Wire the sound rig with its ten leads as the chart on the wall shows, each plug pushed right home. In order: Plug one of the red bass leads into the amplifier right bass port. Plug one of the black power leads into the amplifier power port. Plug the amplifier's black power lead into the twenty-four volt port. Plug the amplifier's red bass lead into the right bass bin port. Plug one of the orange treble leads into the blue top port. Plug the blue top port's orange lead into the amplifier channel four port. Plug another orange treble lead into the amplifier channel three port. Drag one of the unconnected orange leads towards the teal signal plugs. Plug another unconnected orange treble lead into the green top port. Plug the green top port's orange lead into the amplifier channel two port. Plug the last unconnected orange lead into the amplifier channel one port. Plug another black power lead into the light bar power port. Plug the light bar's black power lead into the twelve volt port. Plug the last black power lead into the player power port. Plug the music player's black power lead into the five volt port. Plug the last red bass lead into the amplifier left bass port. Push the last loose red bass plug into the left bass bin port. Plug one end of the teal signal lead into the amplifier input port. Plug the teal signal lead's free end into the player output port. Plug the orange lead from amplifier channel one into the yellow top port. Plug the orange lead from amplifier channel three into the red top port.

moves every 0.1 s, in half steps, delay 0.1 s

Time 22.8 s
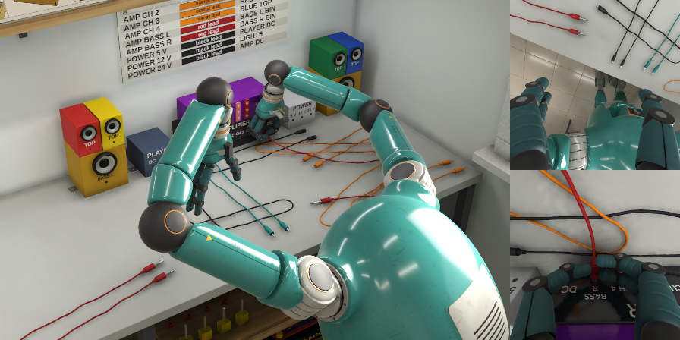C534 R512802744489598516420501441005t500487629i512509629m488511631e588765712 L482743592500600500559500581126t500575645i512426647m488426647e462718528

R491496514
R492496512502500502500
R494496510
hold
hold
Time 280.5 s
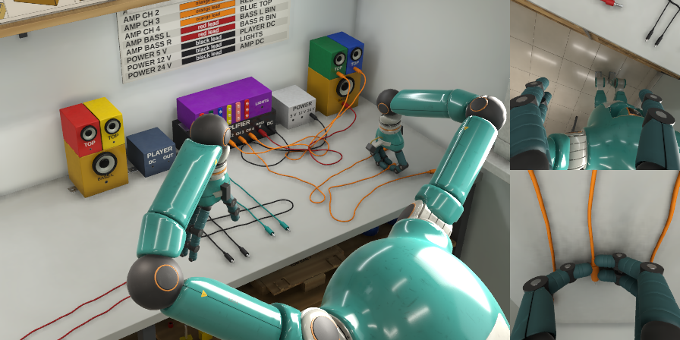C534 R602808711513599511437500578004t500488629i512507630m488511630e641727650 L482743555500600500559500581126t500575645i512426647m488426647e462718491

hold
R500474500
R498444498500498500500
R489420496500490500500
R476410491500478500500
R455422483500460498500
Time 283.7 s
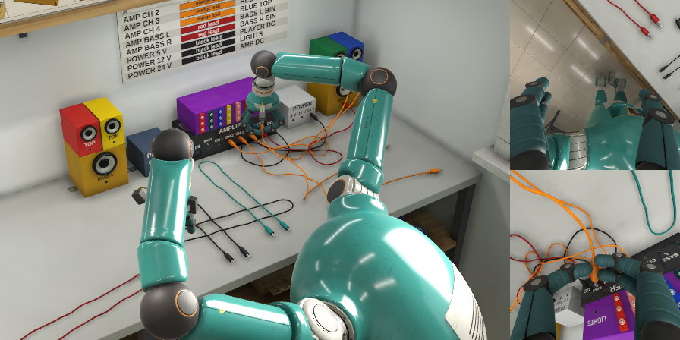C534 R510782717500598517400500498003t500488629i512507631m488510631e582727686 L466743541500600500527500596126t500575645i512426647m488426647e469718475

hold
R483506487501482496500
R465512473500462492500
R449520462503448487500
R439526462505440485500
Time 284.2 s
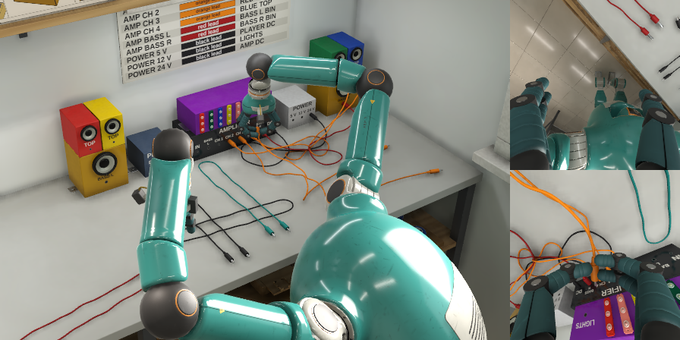C534 R504784714501598518402504480003t500488629i512507631m488510631e576732690 L466743542500600500527500596126t500575645i512426647m488426647e469718475

R432544486505446487500
R432558517504460491500
R450562531501478496500t500511493i500491495m500491495
R468556532t500512492i500490494m500489494
R485540524t500511493i500491495m500490495
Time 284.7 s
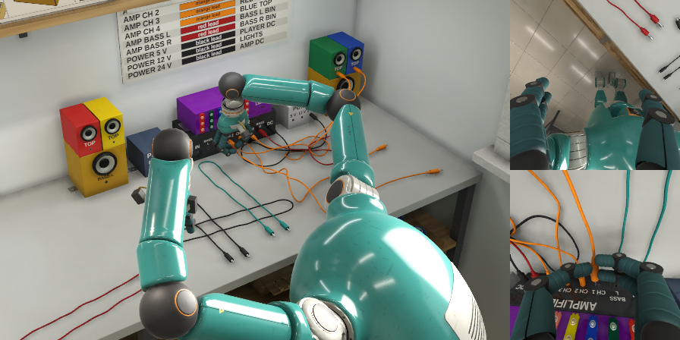C534 R489796713503598521417514446003t500488629i512507631m488510631e562751698 L466743542500600500527500596126t500575645i512426647m488426647e469718475

R491524514t500510494m500491495
R495512507
hold
hold
hold
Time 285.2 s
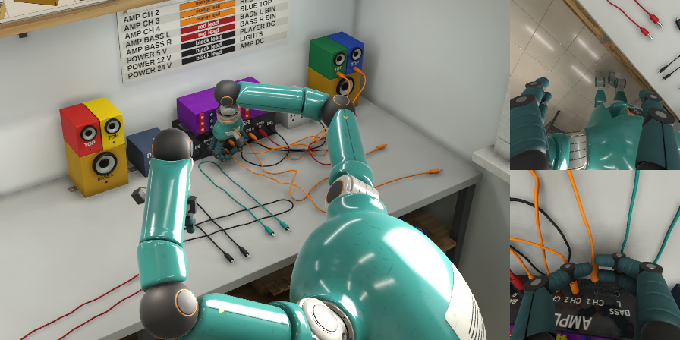C534 R487802717502598521417514446003t500488630i512507631m488510631e560755699 L466743542500600500527500596126t500575645i512426647m488426647e469718475

hold
hold
R498500502
R495498507
R494498510
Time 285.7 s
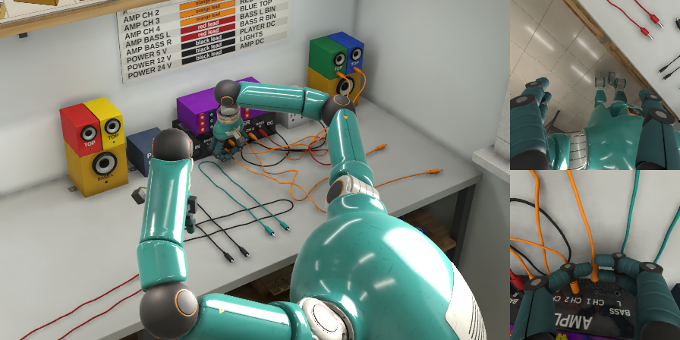C534 R487802717502598521417514446003t500488630i512507631m488510631e560755699 L466743542500600500527500596126t500575645i512426647m488426647e469718475

R494498510500498500500
R494500510
R494500510500498498500
R494498510
R494498510
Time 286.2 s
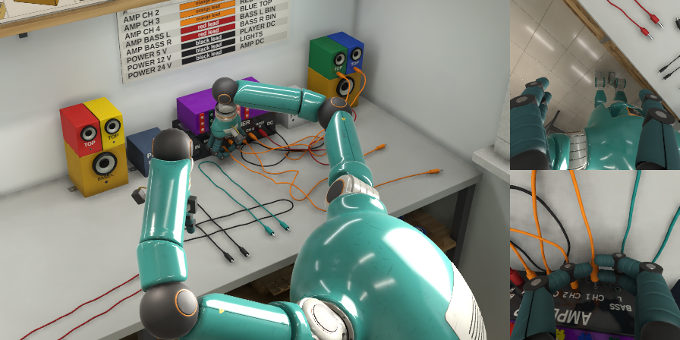C534 R485802720503598521418514445003t500488630i512507631m488510631e556758700 L466743542500600500527500596126t500575645i512426647m488426647e469718475

R496502509
R496506509
R495504507
R493500508
R494496510t500511493
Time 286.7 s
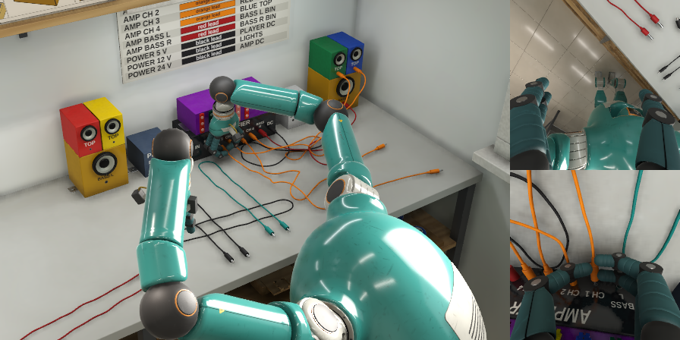C534 R484803722503598521418514445003t500488630i512507631m488510631e555759700 L466743542500600500527500596126t500575645i512426647m488426647e469718475

R492496512500500502500t500512492i500490494m500490494
R491498514t500514491i500489493m500488494
R489498517503500503500i500488493
R488498519505500503500m500488493
R491498514
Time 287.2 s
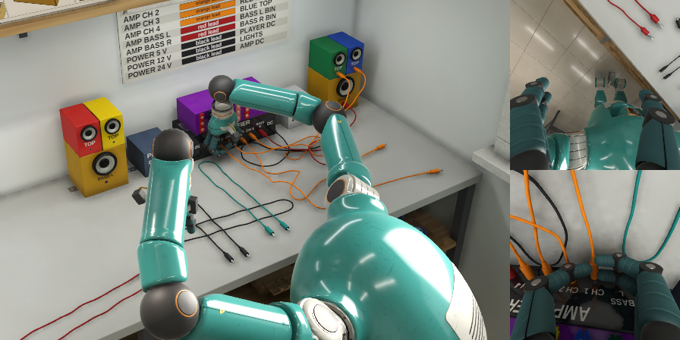C534 R483802724502598521418514445003t500488630i512507631m488510631e554760700 L466743541500600500527500596126t500575645i512426647m488426647e469718475

R489498517505500503500
R488498521505500505500
R487498523
R498502502500500500500
hold
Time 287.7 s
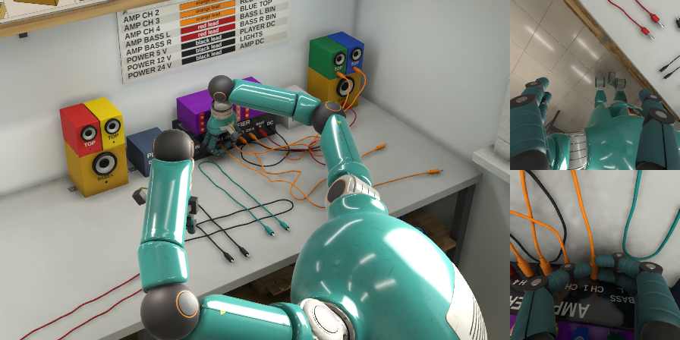C534 R482802724502597523418514444003t500488630i512507631m488510631e553760700 L466743541500600500527500596126t500575645i512426647m488426647e469718475

hold
R498502502
hold
R498502502
R499500504500502502500
R497498507
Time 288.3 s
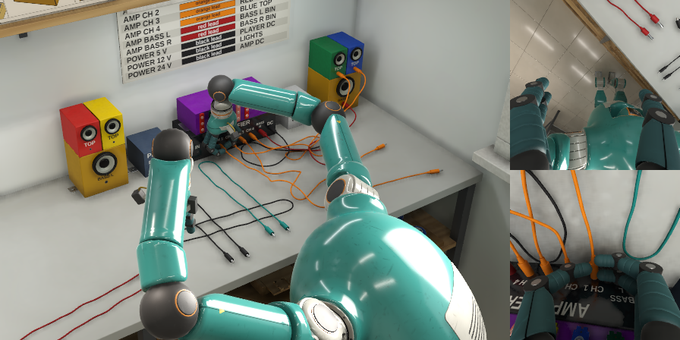C534 R482802724502597522418514445003t500488630i512507631m488510631e554760700 L466743541500600500527500596126t500575645i512426647m488426647e469718475

R496498509502500502500
R494498511
hold
hold
R492498512
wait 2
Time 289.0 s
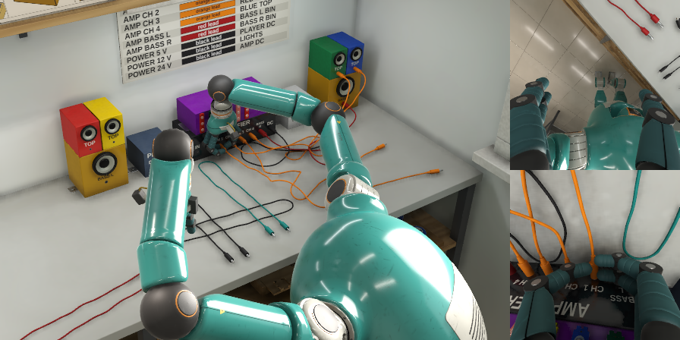C534 R482802724502597522418514445003t500488630i512507631m488510631e553760700 L466743541500600500527500596126t500575645i512426647m488426647e469718475

R497498507t500509494i500493496m500493496
R502498502t500501500i500499500m500499500
R503498497t500499500i500501500m500501500
Rt500497500i500503500m500503500
R502500498t500496500i500504500m500504500
Rt500493500i500509500m500506500
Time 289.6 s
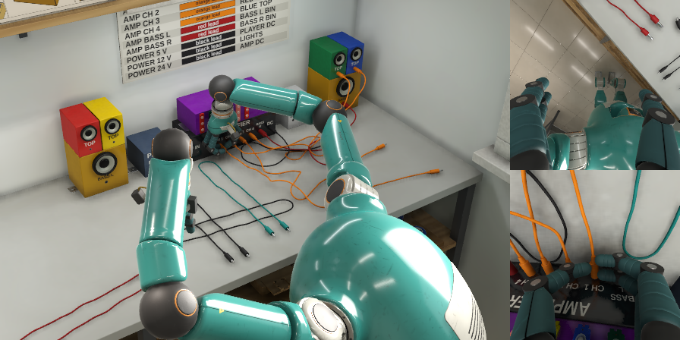C534 R482802724501597523418514445006t500486630i512508631m488511632e555759700 L466743542500600500527500596126t500575645i512426647m488426647e469718475

Rt500496499i500507500m500505499
Rt500499499m500503499
hold
R502502498
R503504497t500506500i500496500m500496500
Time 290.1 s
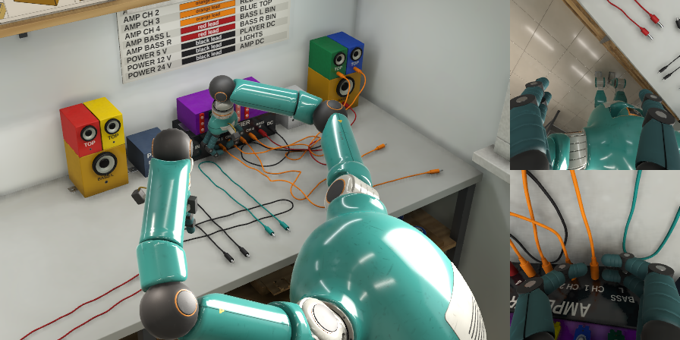C534 R483802724501597523418514445017t500482629i512516631m488516631e555759700 L466743542500600500527500596126t500575645i512426647m488426647e469718475

R503502497t500507500i500495500m500495500
Ri500495500m500495500
Rt500504500i500495500m500495500
Rt500498500i500495500m500499500
Ri500495500
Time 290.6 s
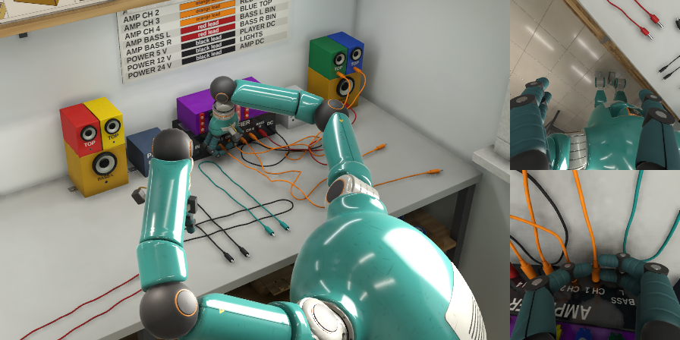C534 R483802723501597523418514445006t500488630i512511631m488512631e556759700 L466743542500600500527500596126t500575645i512426647m488426647e469718475

Rt500502498i500498498m500497498
Rt500509495i500496497m500493497
Rt500514492i500493495m500490495
Rt500514492i500490494m500488494
hold
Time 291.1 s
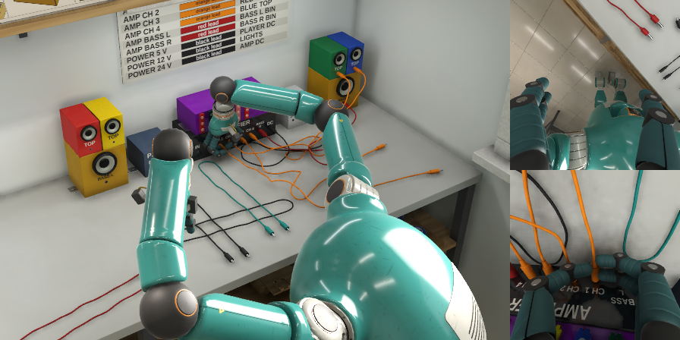C534 R483802723501597523418514445004t500488629i512509630m488511631e556759700 L466743542500600500527500596126t500575645i512426647m488426647e469718475

Rt500513491i500489494m500487493
hold
Rt500514491
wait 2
R498500502
R497500505500500502500
R496500509
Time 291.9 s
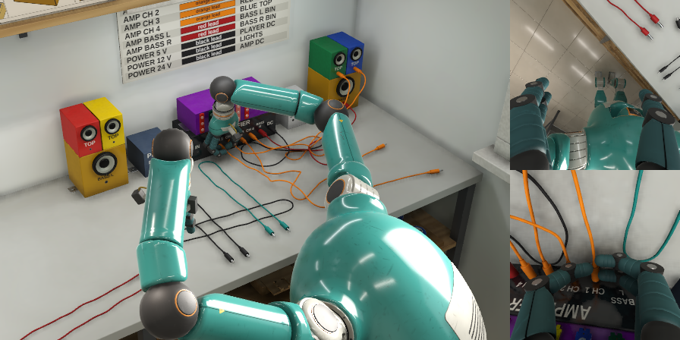C534 R483802723501597523418514445003t500489630i512508630m488511631e556759700 L466743541500600500527500596126t500575645i512426647m488426647e469718475

R494500511502502502500
R491500514
R491500516
R490500519502500502500
R491500514
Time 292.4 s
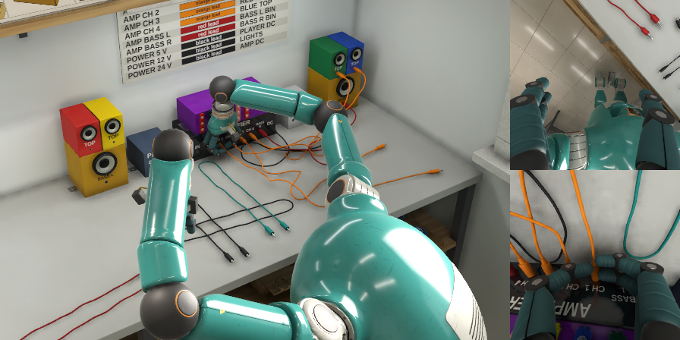C534 R482802724501597524417514445003t500489630i512508630m488511631e554760700 L466743541500600500527500596126t500575645i512426647m488426647e469718475

R489500517
R488500521503500503500
hold
R491500516
hold
hold
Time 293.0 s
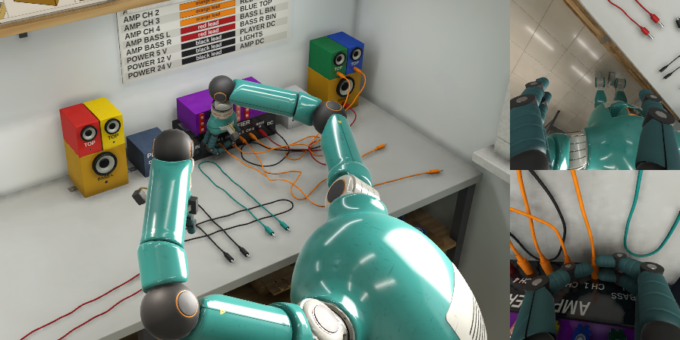C534 R482802725500597525418514445003t500489630i512508630m488511631e554760700 L466743541500600500527500596126t500575645i512426647m488426647e469718475

R498500509t500512491i500491495m500488493
R502502500t500505496i500498498m500495497
Rt500497499i500506500m500503499
Rt500494500i500508501m500506499
Rt500493500i500509501
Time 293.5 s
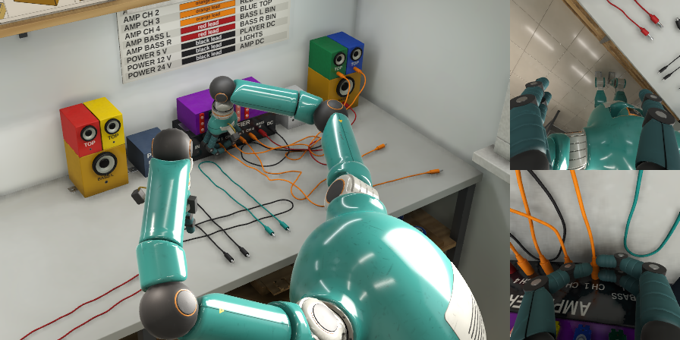C534 R482802725500597525417514446006t500487629i512510629m488512630e555759700 L466743542500600500527500596126t500575645i512426647m488426647e469718475

Rt500494501i500506501
Ri500502500
Rt500497500
R502496500t500497501
R507472492t500498501
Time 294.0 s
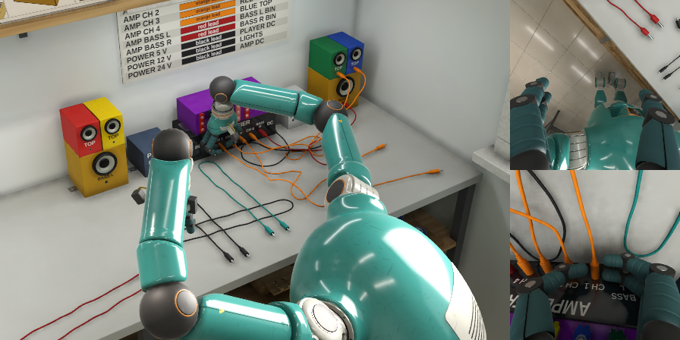C534 R482802725500597525417514446018t500481629i512517630m488517630e555759700 L466743542500600500527500596126t500575645i512426647m488426647e469718475

R512446481498500502500
R529432457493500506500t500501500
R545432435490498508500i500501500m500501500
R552442417488490509500
R547452408485476507500e585382447
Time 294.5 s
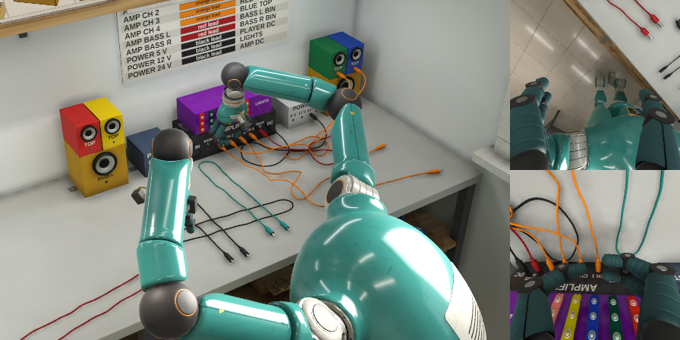C534 R489787714495598521418507444019t500481629i512517630m488517630e563749698 L466743542500600500527500596126t500575645i512426647m488426647e469718475

R533472407489454505500e565416453
R518490414493436504500
R510502422494428501500
R505506427498426498500
R503506430500426498500
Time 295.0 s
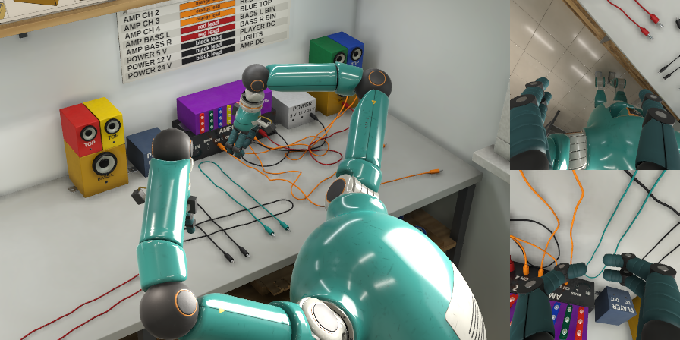C534 R495782691484598508456500410020t500481629i512518630m488518630e579729688 L466743542500600500527500596126t500575645i512426647m488426647e469718475

R501508430498426500500
R501508428498426500500
R501506430500428500500
R501506430500428500500
R501506430500426498500
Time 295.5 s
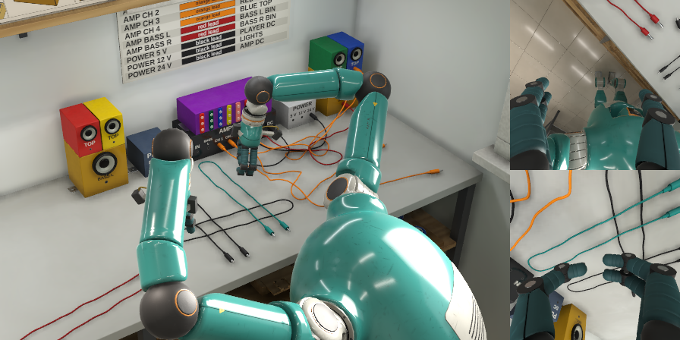C534 R496784671483598496524501403020t500481629i512518630m488518630e579732689 L466743542500600500527500596126t500575645i512426647m488426647e469718475

R501506430500426498500
R502506432500428500500
R502506432498428500500
R501506430498426500500
R499508431500426500500
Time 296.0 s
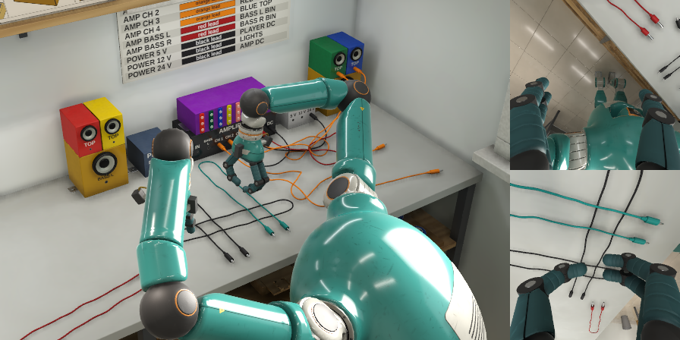C534 R496785652490598486581500441020t500481629i512518630m488518630e568741695 L466743542500600500527500596126t500575645i512426647m488426647e469718475

R499508429500426500500
R499506431500428498500e396556502
R499506431500428498500
R499506431500428500500
R499506431500430500500e404516472
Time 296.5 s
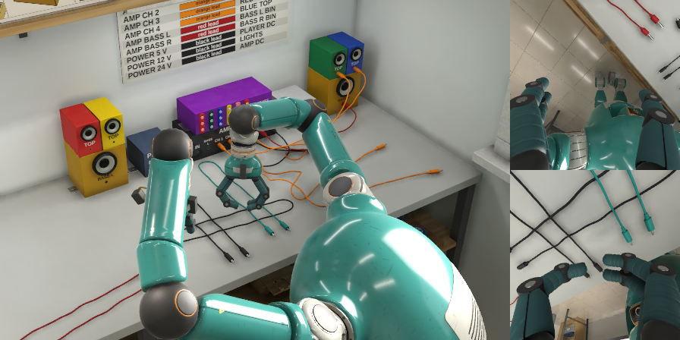C534 R497787630502599483599500514020t500481629i512518630m488518630e535759696 L466743542500600500527500596126t500575645i512426647m488426647e469718475

R501506438500438500500e422504470
R501504451500450500500e442500476
R499504467500466500500e463492481
R500502480498480500500e483488489
R500500492498492500500
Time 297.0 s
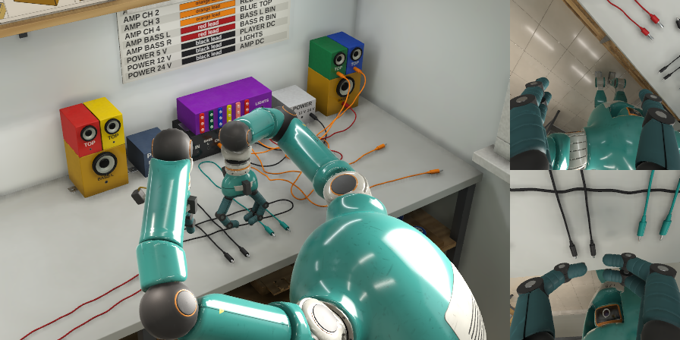C534 R497788619509599486586500552020t500481629i512518630m488518630e522759690 L466743542500600500527500596126t500575645i512426647m488426647e469718475

hold
hold
R500526498500498500500
R501554494
R503564493500496498500
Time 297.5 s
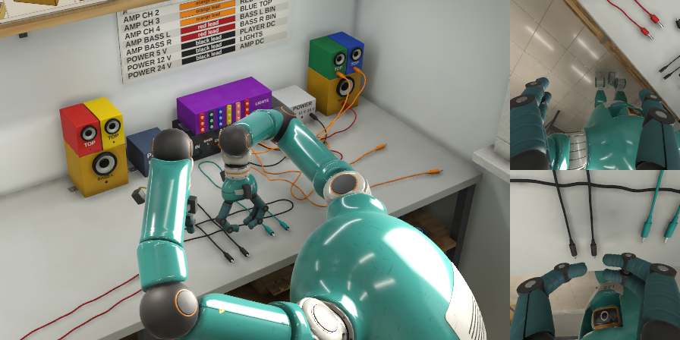C534 R497792618509599486584500554020t500481629i512518630m488518630e521759690 L466743542500600500527500596126t500575645i512426647m488426647e469718475

R503562493
R501550496500498500500
R500538498
R500524500
R502512502
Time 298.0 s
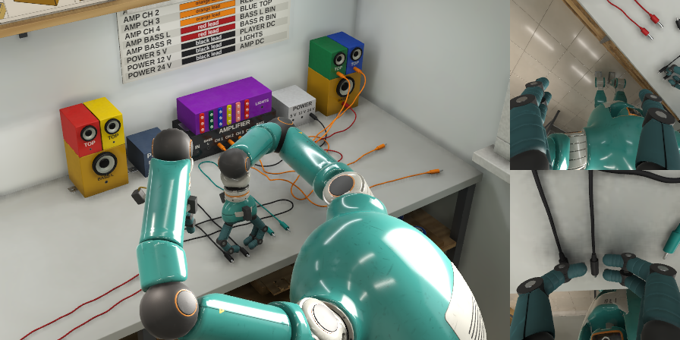C534 R497806616510598486583500556019t500481629i512518630m488518630e522768691 L466743542500600500527500596126t500575645i512426647m488426647e469718475

R507506505
R512508508
R510506508
R503502503
R498502498
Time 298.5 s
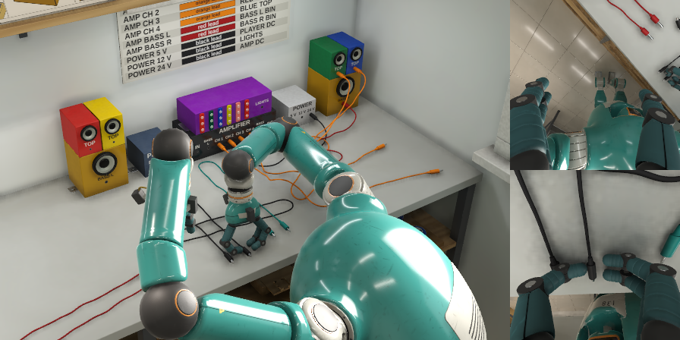C534 R499807618510599486583500556019t500481629i512518630m488518630e524768692 L466743542500600500527500596126t500575645i512426647m488426647e469718475

R495504497
Ri500500501
hold
R498502498
hold
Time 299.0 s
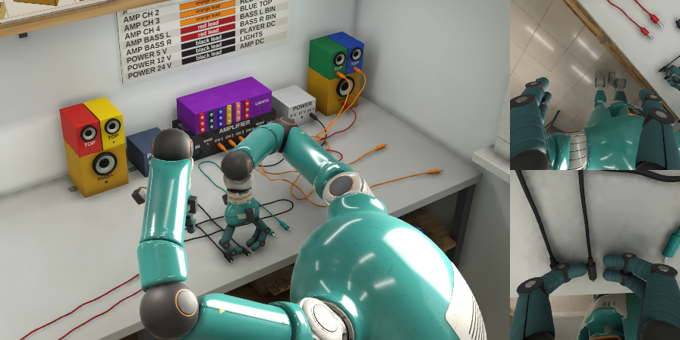C534 R499808617510599486583499556020t500481629i512518630m488518630e523768691 L466743542500600500527500596126t500575645i512426647m488426647e469718475

hold
Ri500499502
hold
Rt500504500i500497501m500496500
R498502500t500505500i500495501m500495500
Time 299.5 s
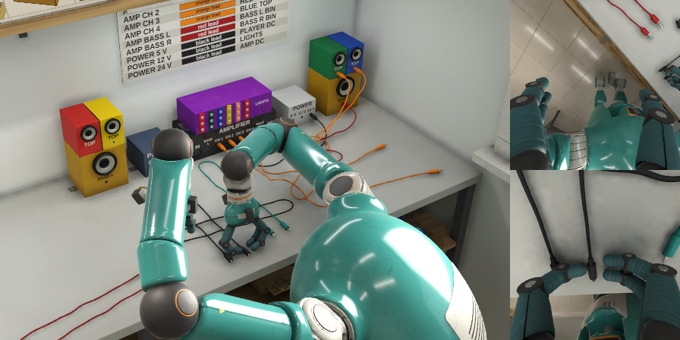C534 R499807617510599486583499556019t500481629i512518630m488517630e523768691 L466743542500600500527500596126t500575645i512426647m488426647e469718475

R496502501
Rt500504500i500496501m500495500
R498500500t500503500i500496500m500495500
Rt500503500i500496500m500495500
Rt500498500i500496501m500501500
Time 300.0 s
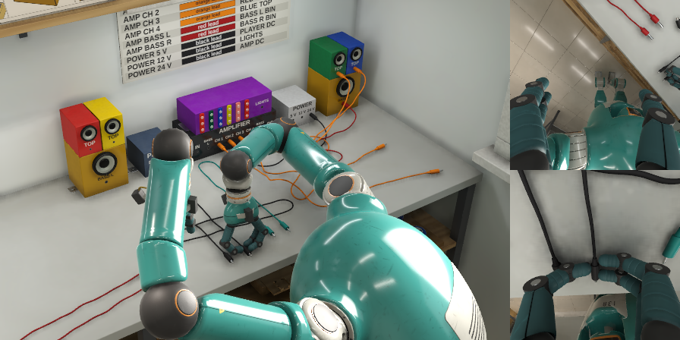C534 R498807618510599486583499556007t500487630i512512630m488511631e523768691 L466743542500600500527500596126t500575645i512426647m488426647e469718475

Ri500496501
R500502500t500502498i500499499m500498499
Rt500509495i500496497m500493497
Rt500513492i500493495m500489494
Rt500513493i500491495m500488494
